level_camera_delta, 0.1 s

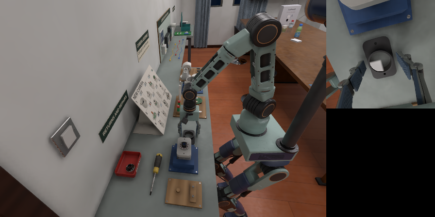R 95 700 658, 0 100 0, -99 0 13, 78. Base. Camera 731, -4 61 79, 100 7 0

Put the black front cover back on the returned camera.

R500500500500500500475 B500500500
